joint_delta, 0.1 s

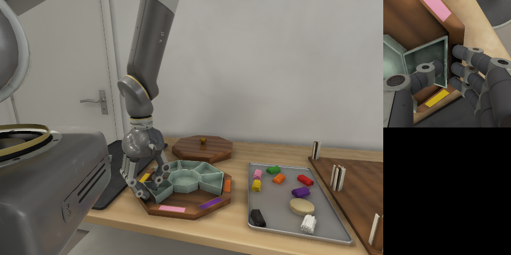R joints 56 42 42 138 -82 33 -79, 391 -98 868, -1 -1 -100, -50 87 0, 13, tips 0 -19 176, 30 17 178, 0 17 178, -30 17 178. Torso joints 832. Base. Camera -155 -222 1193, 96 -1 -27, -2 -100 -2

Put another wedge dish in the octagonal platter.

R490489530481559527539501t500499500i500500500m500500500r500500500 B500500500
